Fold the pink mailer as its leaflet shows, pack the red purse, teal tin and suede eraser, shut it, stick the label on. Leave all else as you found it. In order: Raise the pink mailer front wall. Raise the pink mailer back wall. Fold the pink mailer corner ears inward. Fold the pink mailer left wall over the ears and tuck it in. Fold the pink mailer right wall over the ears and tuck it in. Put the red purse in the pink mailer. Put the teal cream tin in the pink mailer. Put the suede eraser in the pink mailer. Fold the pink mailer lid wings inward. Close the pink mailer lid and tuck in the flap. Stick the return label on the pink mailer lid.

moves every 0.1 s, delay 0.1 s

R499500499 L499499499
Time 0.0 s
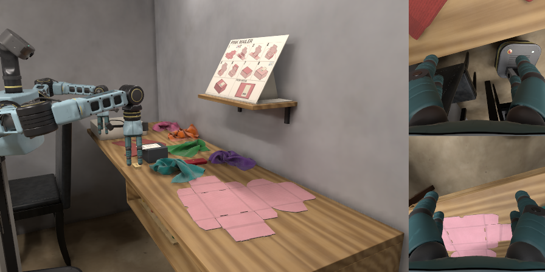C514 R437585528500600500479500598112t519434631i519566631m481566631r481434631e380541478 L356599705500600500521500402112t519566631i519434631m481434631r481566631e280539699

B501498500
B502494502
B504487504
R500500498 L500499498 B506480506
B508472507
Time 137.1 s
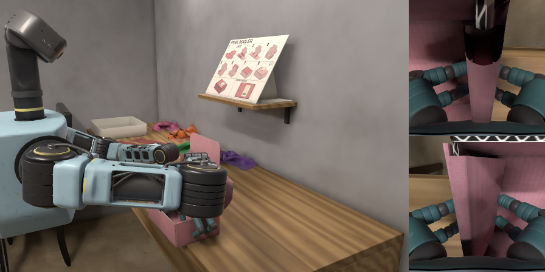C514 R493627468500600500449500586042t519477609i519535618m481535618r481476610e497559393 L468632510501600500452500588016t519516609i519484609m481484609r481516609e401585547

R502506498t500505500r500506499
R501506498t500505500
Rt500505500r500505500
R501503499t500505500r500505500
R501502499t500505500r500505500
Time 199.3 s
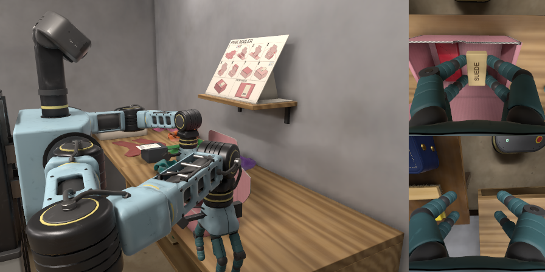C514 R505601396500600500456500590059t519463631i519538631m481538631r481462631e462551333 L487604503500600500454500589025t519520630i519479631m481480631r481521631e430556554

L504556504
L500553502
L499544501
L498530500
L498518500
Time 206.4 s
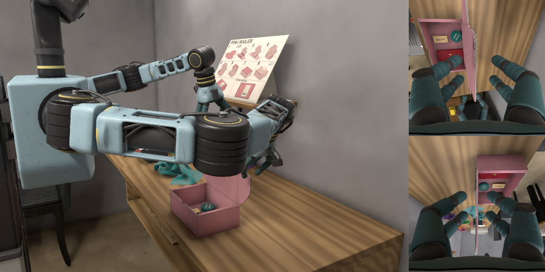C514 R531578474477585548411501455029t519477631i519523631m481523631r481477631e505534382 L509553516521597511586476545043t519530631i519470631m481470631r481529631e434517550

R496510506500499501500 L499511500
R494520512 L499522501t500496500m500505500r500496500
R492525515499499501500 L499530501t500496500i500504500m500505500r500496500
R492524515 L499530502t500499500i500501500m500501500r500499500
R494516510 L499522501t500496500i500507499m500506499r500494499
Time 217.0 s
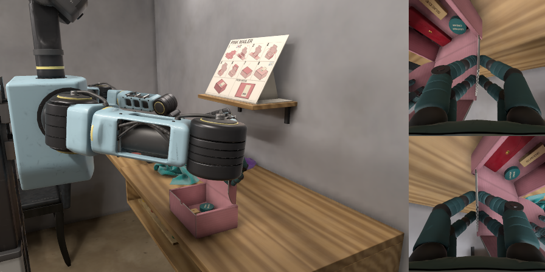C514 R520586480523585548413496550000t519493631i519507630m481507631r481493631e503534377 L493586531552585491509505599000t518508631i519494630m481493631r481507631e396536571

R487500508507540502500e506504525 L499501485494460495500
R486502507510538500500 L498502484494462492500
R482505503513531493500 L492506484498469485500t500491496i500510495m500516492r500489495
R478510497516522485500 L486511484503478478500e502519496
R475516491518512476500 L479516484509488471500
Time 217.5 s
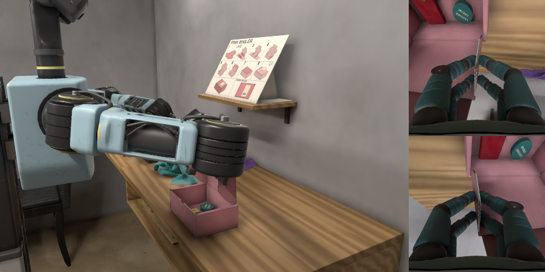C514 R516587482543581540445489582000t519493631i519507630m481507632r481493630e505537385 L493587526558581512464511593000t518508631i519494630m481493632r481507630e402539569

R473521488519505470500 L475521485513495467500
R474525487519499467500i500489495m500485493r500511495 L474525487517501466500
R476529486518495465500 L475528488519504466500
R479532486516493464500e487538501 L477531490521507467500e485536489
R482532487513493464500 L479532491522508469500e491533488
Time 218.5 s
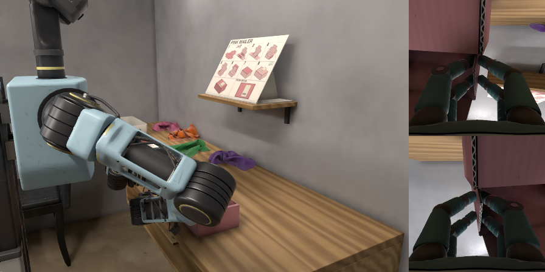C514 R503602476578513561438498579000t518493631i519508631m481508632r481494630e499559387 L480602519595513529471501596000t518508630i519493631m481493632r481507631e395561563

Li500512495m500517491r500490495
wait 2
L499499499
Rt500506498i500491496m500488495r500508497 Lt500494498i500509496m500513494r500492497
Rt500502499i500497499m500496498r500503499 Lt500498499i500503499m500504498r500497499
R499501498t500499500i500501500m500501500r500499500 Lt500501500i500499500m500499500r500501500
R498500498t500497500i500503500m500503500r500497500 L498499499t500503500i500497500m500497500r500503500
R497500497t500495500i500505500m500505500r500495500 L496499499t500505500i500495500m500495500r500505500
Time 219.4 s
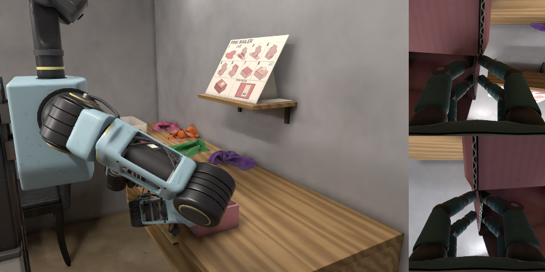C514 R502602475578512561438499579000t518493631i519509631m481509632r481493631e499560387 L479603519595513529471501596000t518509631i519492631m481492632r481508631e395561563

R492499493t500487500i500513500m500513499r500487500 L490498497t500512500i500487499m500486499r500512500
R486498488t500489500i500509500m500510499r500489500 L483498494t500510500i500489500m500489499r500510500
R479496483t500493500m500506499 L475496492t500506500i500493500m500493499
R478495479500502499500r500497500e492509487 L470496493501498500500m500498500
R490494470500511499500e485516478 L469495509501490500500i500499500
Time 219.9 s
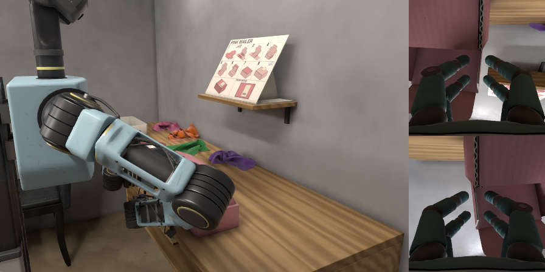C514 R499602472578513562438499578023t518480631i519520631m481520631r481481631e498560385 L475602518595513529471501596023t518520631i519481631m481480631r481519631e393561563

R507494461500519500500e482516473 L473494528501481500500
R521495460498519502500e486505470 L485492542502479502500
R528497466494512505500 L500489548504483505500
R531501479489498509500 L520485547507494510500
R532503492485486514500 L536480543509504516500
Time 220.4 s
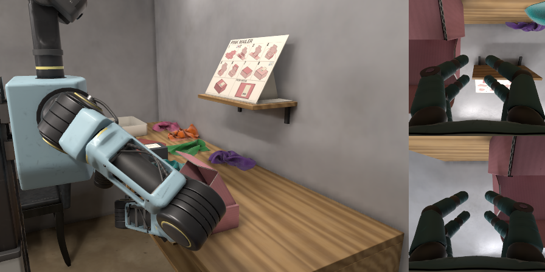C514 R501600459587516547453500588024t518480631i519520631m481520631r481480631e493563375 L467600528588514546454498589024t518520631i519480631m481480631r481521631e387560564

R531505500483477517500 L544470534512512521500
R531506504482473519500 L544461524513517525500
R531506505480471518500 L541454515515521527500e494452512
R532505508479470517500 L537451507515523528500
R533503511478469514500 L532452495515523529500
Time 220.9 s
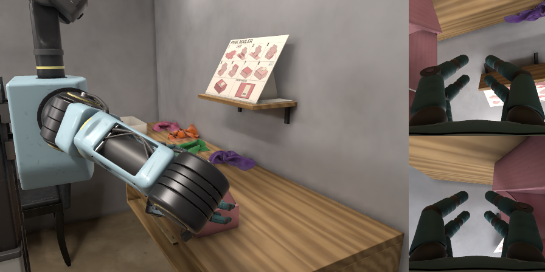C514 R513604459567544560431507572024t518480631i519520631m481520631r481480631e493545359 L482589541587531538470472591024t518520631i519480631m481480631r481521631e384544570

R535502514478469512500 L526456484515523529500
R535501516479469510500 L521461474514523529500
R534501517479470509500e528443551 L516465469514522528500
R533500518482473506500e525443559 L512470469513520525500
R532500519487477502500e520458560 L509475471511517522500
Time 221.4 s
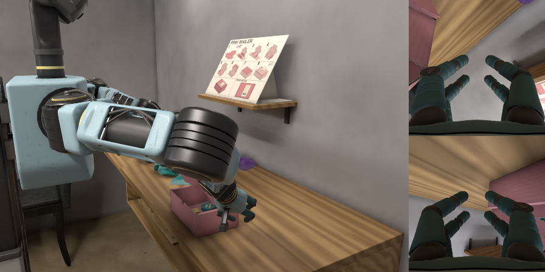C514 R524607463534570563408510538024t518480631i519520631m481520631r481480631e498528365 L493574537580555523508452587024t518520631i519480631m481480631r481521631e391530571

R529500521491480500500e514486545 L508480474510515519500
R528504524492479500500 L507482472509514519500
R530510532493473501500 L508486460511517521500
R531516541494467502500 L509489447513519525500e560471471
R528519549497465502500 L510493436515521528500e569469459
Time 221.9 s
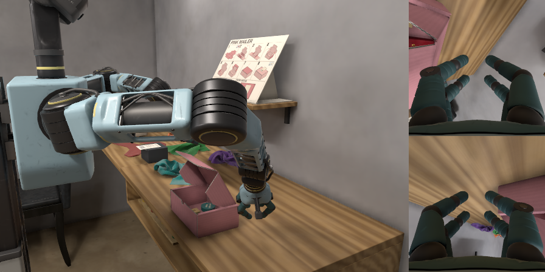C514 R538609472510583555401511502024t518480631i519520631m481520631r481480631e505523382 L497565524564575516545447572024t518520631i519480631m481480631r481521631e406520568

R517520554499468502500 L509496433515521528500
R496520558502476501500 L506498440513519524500
R477519560503484500500 L503498452509515518500
R464518561504490499500e484522553 L500498470505509511500
R461516557504493498500
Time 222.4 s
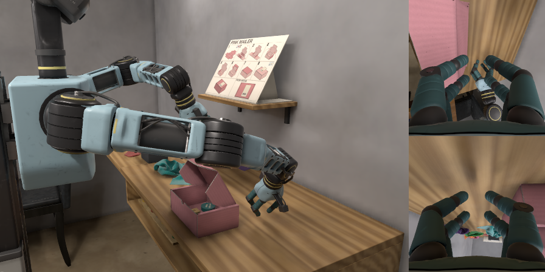C514 R544617493487584553408509463024t518480631i519520631m481520631r481480631e505542409 L500564501539590518577457546024t518520631i519480631m481480631r481521631e430510551

R466513546
R471510533
R477507521501499499500
R481505512
R487503506
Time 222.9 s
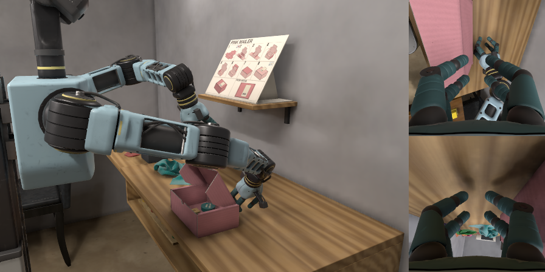C514 R531622511485582555410511458024t518480631i519520631m481520631r481480631e500547422 L500564498536592519581460542024t518520631i519480631m481480631r481521631e433510547

hold
hold
R497499500
hold
hold
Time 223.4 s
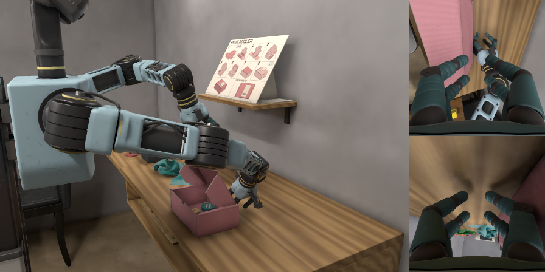C514 R528623513485582555410512457024t518480631i519520631m481520631r481480631e500547422 L500564498536592518581460542024t518520631i519480631m481480631r481521631e433510548

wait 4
R499499498
hold
hold
hold
L491510495503500495500t500503500i500497500m500497500r500502500
L483521491506500490500t500514500i500486500m500486500r500514500
L474527487509500484500r500513500
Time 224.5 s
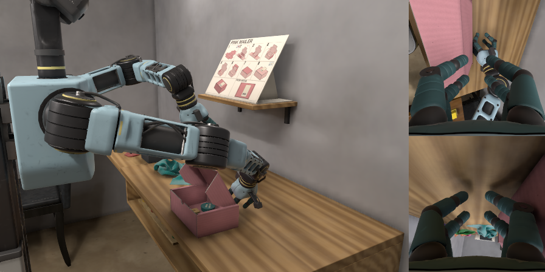C514 R528623512485582555410512457024t518480631i519520631m481520631r481480631e500547422 L499565497538590520580457542028t518522631i519478631m481478631r481522631e433510548

L469528484510500481500
L467527483511500479500
L467529482511501479500
L472532484509501481500i500498500m500498500
L478535488507501486500i500498500
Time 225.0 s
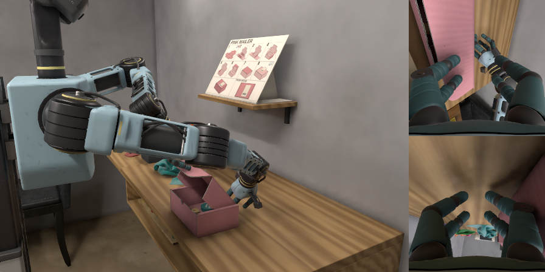C514 R528623512485582555410512457024t518480631i519520631m481520631r481480631e500547422 L488576492560574532565432534051t518534631i519467631m481467631r481533631e436511545

L491535494500500497500m500497500
L502534501494500510500i500497500
L513530507488500522500m500497500
L519527511485500530500
L522522513484500532500i500499500
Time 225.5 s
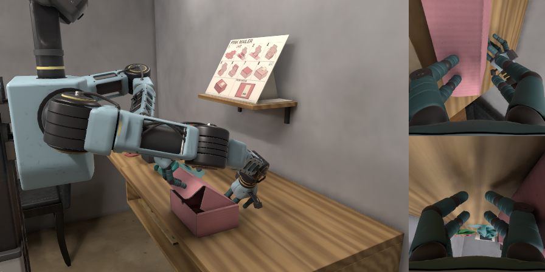C514 R528623512485582555410512457024t518480631i519520631m481520631r481480631e500547422 L487589491555578529569437536053t518534631i519465631m481465631r481534631e440517542

L524520514483500531500i500501500
L524517513483500529500
L522516511485500524500m500503500
Rm500502500 L513517506493500510500i500503500e502510499
L502519502502500494500i500504500m500504500
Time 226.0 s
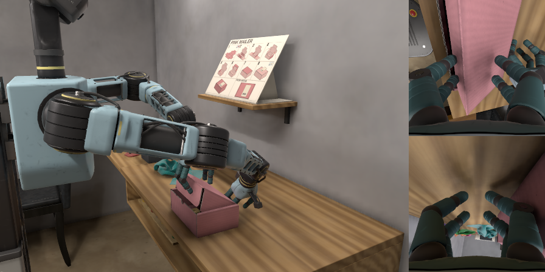C514 R528623512485582555410512457024t518480631i519520631m481519631r481480631e500547422 L495597495519598511587478545055t518534631i519463631m481462631r481534631e438523547

L495521498509500483500i500505500m500505500
Rm500503500 L492519496511500479500m500506500
L493514496508500484500t500499500i500503500m500503500r500498500
L496508497t500495500i500506500m500506500r500492500
Lt500493499i500507499m500507499r500489498
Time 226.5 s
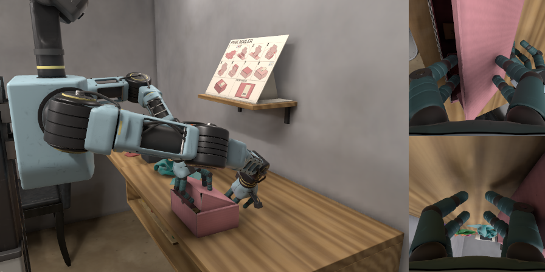C514 R529623512485582555410512457024t518480631i519520631m481519631r481480631e500547422 L494604495535592519581460543054t518535631i519465631m481464631r481535631e439525545

hold
Rm500503501 Lt500496499r500492499
Lt500498500i500502500m500502500r500496500
Lt500499500i500501500m500501500r500498500
L498500499499501502500t500499500i500500501m500500501r500498500
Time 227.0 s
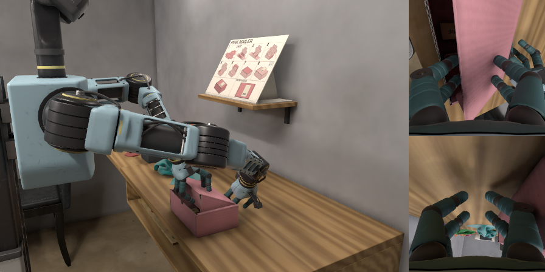C514 R528623512485582555410512457024t518480631i519520631m481522632r481480631e500547422 L494605494538590520580457542049t519532630i519467631m481466631r481532631e439525545

Rm500499500 L495500498496501508500t500499500i500501500m500501500r500499500
L492500496492500514500t500501500i500500499m500500499r500500499
L490501495489500521500t500502500i500498500m500498500r500502500
Rm500499500 L490502494487500524500t500503500i500496500m500496500r500503500
Rm500499499 L491505495486500526500t500510500i500488500m500488500r500510500
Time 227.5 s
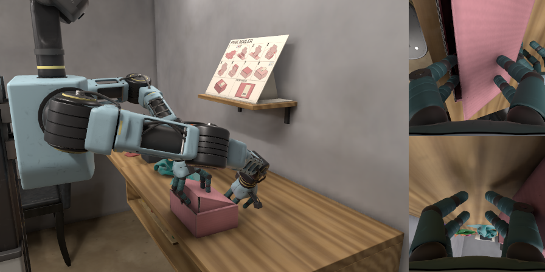C514 R528623512485582555410512457024t518480631i519520631m481521632r481480631e500547422 L491605493525596514585472544058t518538630i519463631m481462631r481538631e438526546

L493508496486500524500t500510500i500488499m500488499r500510500
L495510497489500519500t500509500i500492500m500493500r500509500
L497511498492500513500t500506500i500498500m500499500
L499508499i500501500
L499502499t500499501i500503501m500503501r500498501
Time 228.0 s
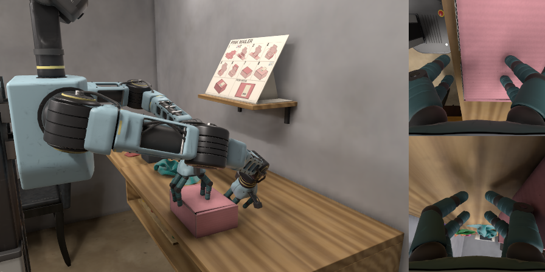C514 R528623512485582555410512457024t518480631i519520631m481520631r481480631e500547422 L489608492499600499589501546081t518550631i519452631m481452631r481548631e439531545

L499485499500500500500t500493501i500508501m500508501r500491501e500490501
L499472499501500498500t500489500i500513500m500513500r500484500
L500469500t500489500i500513500m500513500r500484500
R498498499 L499477499t500502500i500495500m500495500r500505500
Li500490500r500510500
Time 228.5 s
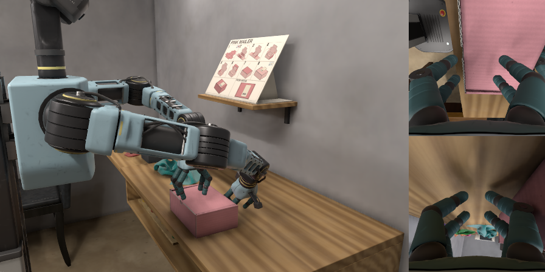C514 R528623512485582555410512457024t518480631i519520631m481520631r481480631e500547422 L489602492500600500589500546059t519540631i519465632m481465631r481535631e438528546

hold
Lm500495499
Li500498499
hold
hold
R508492496t500505500i500495500m500496500r500505500 L489500522503500494500t500494500i500507500m500507500r500493500
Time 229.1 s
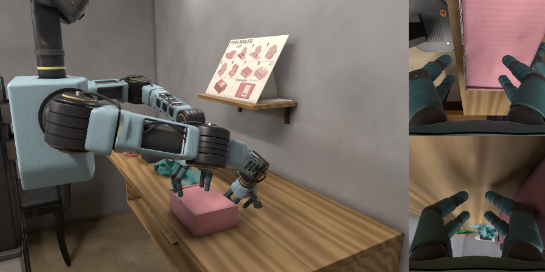C514 R528623512485582555410512457024t518480631i519520631m481520631r481480631e500547421 L489600492500600500589501546076t518546631i519454631m481454631r481546631e438526546

R517483492497500500500 L479501544506501488500t500489500i500512500m500512500r500488500
R518466482490499499500t500505500i500495500m500496500r500505500e505475500 L470501562508501483500t500489500i500512500m500512500e448488546
R511453473483497497500t500505500i500495500m500496500r500505500e510457495 L466502568509501481500t500489500i500512500m500512500r500488500
R498446462478498496500m500496500e513443482 L465502569509501481500t500488500i500512500m500512500r500488500
R485447453477499495500m500496500e512437475 L465503568509501481500t500488500i500512500m500512500r500488500
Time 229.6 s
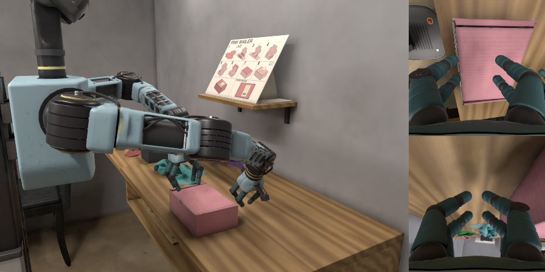C514 R533615508485586549411509456013t518486631i519515631m481516631r481486631e502541421 L482601508515599507588484545052t519534631i519466631m481466631r481534631e425523558

R474453446477500495500t500503499i500494498m500496499r500505498e508437470 L465505568510500480500t500497500i500502500m500502500r500498500
R467459443478500495500t501500500i500499500m500498500r500501500 L464506567510500480500t500495498i500508498m500508498r500492498
R466466448480500495500t500499500 L464507567510500479500t500496500i500505500m500505500r500495500
R470473456484501496500i500502501m500500501r500498501 L463508567511500479500r500495500
R479483471489501498500 L463508566511500479500t500499500i500502500m500502500r500498500
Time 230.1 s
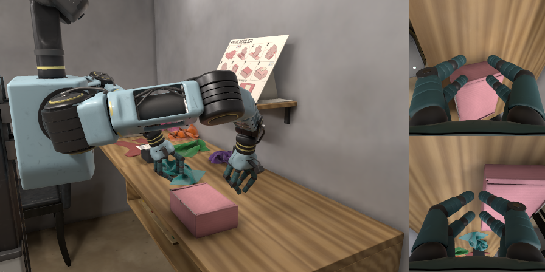C514 R525597489491597522411503454006t519488631i519511631m481512630r481489631e505517409 L470602535541589518579455541028t519522631i519478630m481478630r481522631e392526571

R488491484i500501500 L461508566512499479500t500494498i500509497m500509497r500490497
L459507566513499478500t500499500i500501500m500501500r500499500
R498499497498499500500 L456506566514499477500e420503467
L454505565515499477500e435496465
L452504563515499477500m500498501e451491469
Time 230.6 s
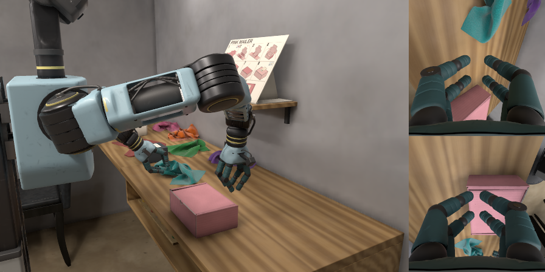C514 R520593482494599513411500454008t518488631i519512631m481512631r481488631e504511405 L458605560563572529564431534020t519518631i519483630m481483630r481517630e354533564

R500500498500500500500 L454505559514500478500e464497473
L458505551512500481500r500501500e476499481
L470505534508501487500e487502489
hold
hold
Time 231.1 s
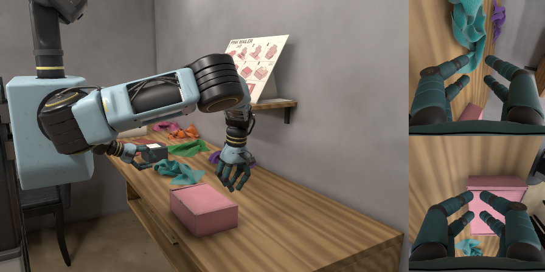C514 R520593481494599512411500454008t518488631i519512631m481512631r481488631e504511405 L440606586581542541538409520023t519520631i519480631m481480631r481520631e339531555

L498499501
R499499499
hold
hold
hold
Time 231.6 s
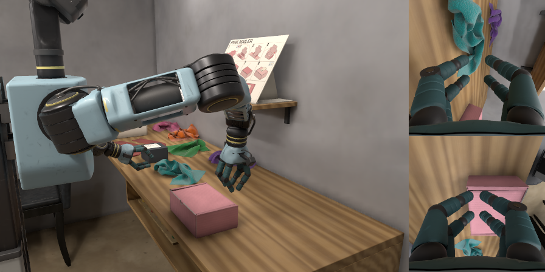C514 R520593481494599512411500454008t518488631i519512631m481512631r481488631e504511405 L438607587582540541535408518023t519520631i519480631m481480631r481520631e339532554

hold
R500500498
L501498498
hold
R500500498
hold
R500500499
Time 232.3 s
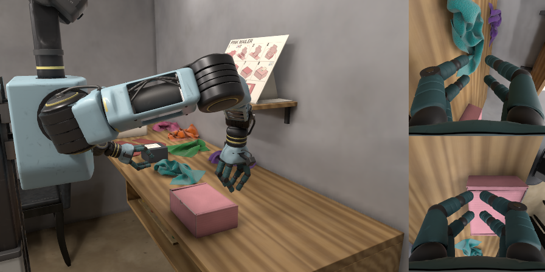C514 R520593481494599512411500454008t518488631i519512631m481512631r481488631e504511405 L438607587582540541535408518023t519520631i519480631m481480631r481520631e339532554

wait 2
B500502500
B500510500
B501520501
B501531501
B501541502
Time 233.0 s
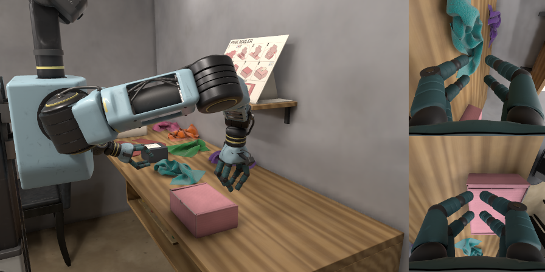C514 R519593484493599513411500454008t518488631i519512631m481512631r481488631e503511409 L437606590582540541536408518023t519520631i519480631m481480631r481520631e337532558

B501549502
B501555502
B501558502
B501560502
B502559502
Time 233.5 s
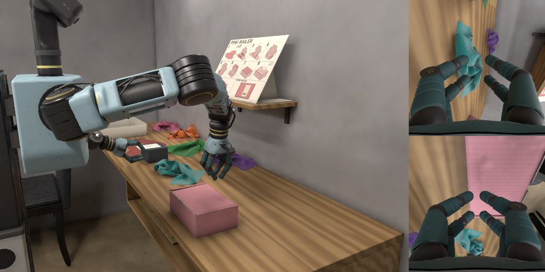C514 R507593509493599512412500453008t518488631i519512631m481512631r481488631e492511433 L424606614582540542535408518023t519520631i519480631m481480631r481520631e325532580

B502557502
B502552502
B501546502
B501537501
B500528501
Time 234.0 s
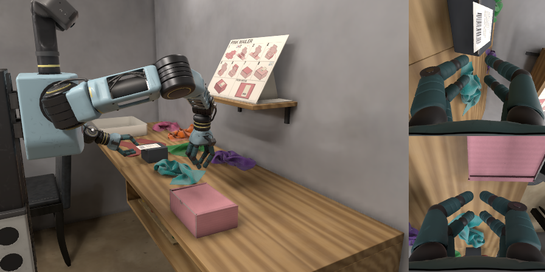C514 R494593536493599512412500452008t518488631i519512631m481512631r481488631e479511459 L411607641581540542535408519023t519520631i519480631m481480631r481520631e312532606

B500517500
hold
hold
L501499499 B500500500
L504503507
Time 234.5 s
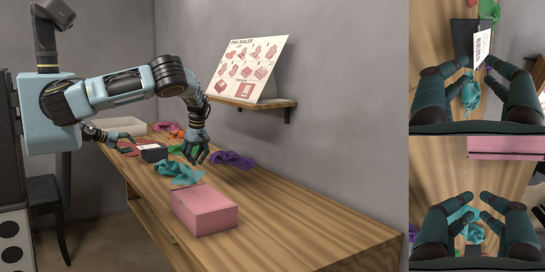C514 R490593543493599512412500452008t518488631i519512631m481512631r481488631e476511466 L407607647581540542535408519023t519520631i519480631m481480631r481520631e308532613

L508508517501499499500e520501517
L515511520e530501524
L521512517e534501525
L521509511e529503520
L517506507e522503514
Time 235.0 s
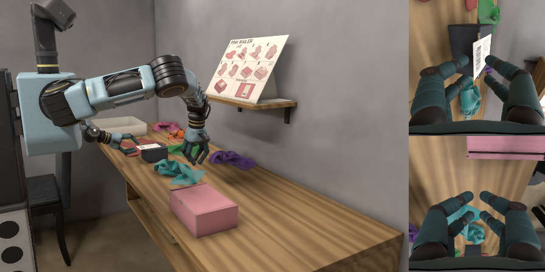C514 R490593544494599512412500452008t518488631i519512631m481512631r481488631e476511467 L410609652581539543534408518023t519520631i519480631m481480631r481520631e315532619

Le513502508
hold
hold
hold
hold
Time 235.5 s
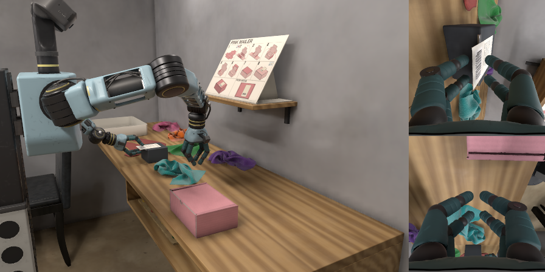C514 R490593543493599512412500452008t518488631i519512631m481512631r481488631e476511467 L415611655581539543534408518023t519520631i519480631m481480631r481520631e320532622

Lt500495500i500504500m500505500r500495500
hold
Lt500495500i500504500m500505500
Lt500495500i500504500m500505500r500495500
Lt500495500i500504500m500505500r500495500
Lt500495500i500504500m500505500r500495500
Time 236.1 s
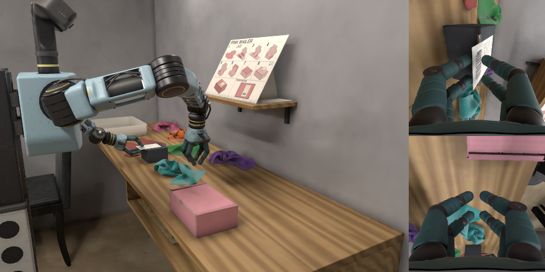C514 R490593543493599512412500452008t518488631i519512631m481512631r481488631e476511467 L415611655581539543534408518013t519514631i519485631m481486631r481515631e320532622

Lt500495500i500504500m500505500r500495500
Lt500495500i500504500m500505500r500495500
Lt500495500i500504500m500505500r500495500
Li500504500m500505500r500495500
Lt500500499i500502500m500502500r500500499
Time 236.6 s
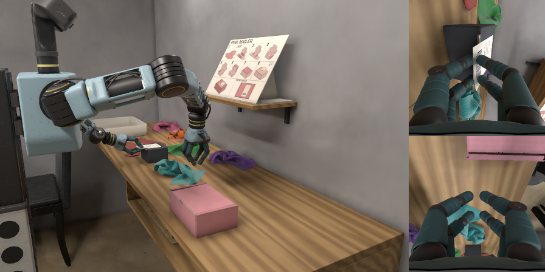C514 R490593543493599512412500452008t518488631i519512631m481512631r481488631e476511467 L415611655581539543534408518000t518506632i519490631m481492632r481508631e320532622

Lt500495497i500506497m500507496r500494497
L501500499t500491495i500511494m500513493r500488494
Lt500488495i500515493m500517491r500483492
L498499498t500489495m500515492
L496498496r500485493
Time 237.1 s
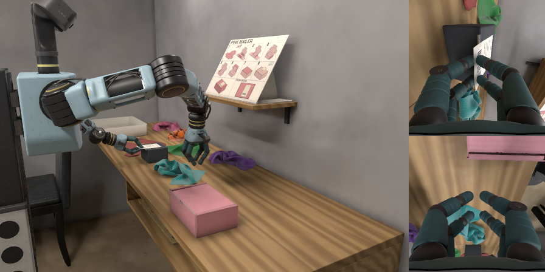C514 R490593543493599512412500452008t518488631i519512631m481512631r481488631e476511467 L415611655581539544534408518000t519505631i519493630m481494631r481506630e321533622

L491496494m500516492r500486493
L486493491e487493494
L479488487
L473480485
L469474483500500500500
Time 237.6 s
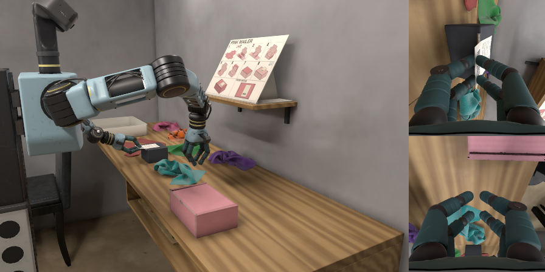C514 R491593543493599512412500452008t518488631i519512631m481512631r481488631e476511467 L412610653581539543534408518000t519504630i519493630m481494631r481506631e317531620

L464468480
L463468479
L468472481
L478480486
L488489492
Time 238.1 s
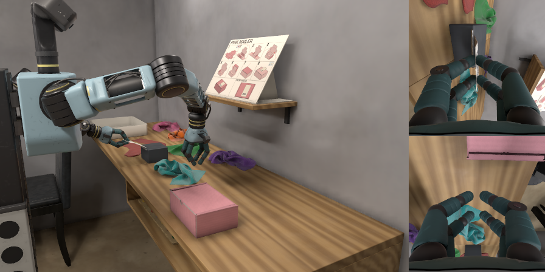C514 R490593543493599512412500452008t518488631i519512631m481512631r481488631e476511467 L399599646581539544535408519000t519504630i519493631m481494631r481506631e303523608

hold
hold
hold
hold
hold
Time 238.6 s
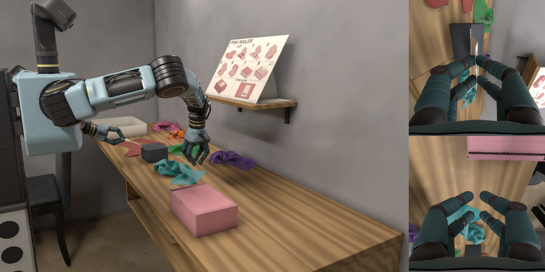C514 R490593543493599512412500452008t518488631i519512631m481512631r481488631e476511467 L396597645581539543535408518000t519504630i519493631m481494631r481506631e300520604

B500497500
B500488500
B499475500
B499462500
B498451501
